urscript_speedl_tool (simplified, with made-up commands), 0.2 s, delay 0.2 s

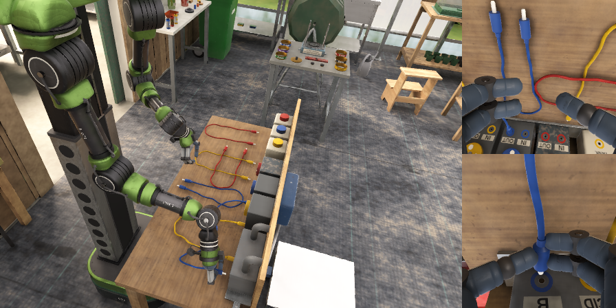R 30 1032 511, 23 97 -4, 17 0 98, 6, tips 0 -9 125, 12 13 131, -12 14 131. L -94 956 1006, 29 93 -21, 36 10 93, 31, tips 0 25 129, 12 -23 130, -12 -23 130. Base. Camera 1895, 5 67 74, 100 -8 0

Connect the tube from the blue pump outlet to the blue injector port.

right: speedl(in_tool([-0.016, 0.004, 0.003, 0.00, 0.00, 0.00]), a=5)
right: rq_move(255)
right: set_thumb([0.000, 0.000, 0.000])
right: set_index([0.000, 0.000, 0.000])
right: set_middle([0.000, 0.000, 0.000])
left: speedl(in_tool([0.000, 0.000, 0.000, 0.00, 0.00, 0.00]), a=5)
left: rq_move(193)
left: set_thumb([0.000, 0.000, 0.000])
left: set_index([0.000, 0.000, 0.000])
left: set_middle([0.000, 0.000, 0.000])
set_base([0.000, 0.000, 0.00])
